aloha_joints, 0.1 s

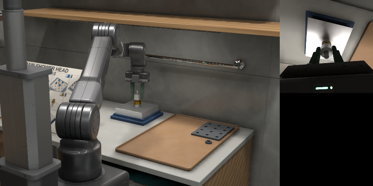R joints -23 66 34 0 80 6, 746 226 109, 0 0 -100, 30 -95 0, 34. Torso joints 476. Base. Camera -892 -849 677, 81 52 -27, 55 -84 1
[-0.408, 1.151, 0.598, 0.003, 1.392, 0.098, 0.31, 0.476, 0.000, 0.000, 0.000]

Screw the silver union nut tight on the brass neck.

[-0.409, 1.154, 0.596, -0.001, 1.394, 0.578, 0.01, 0.475, 0.000, 0.000, 0.000]
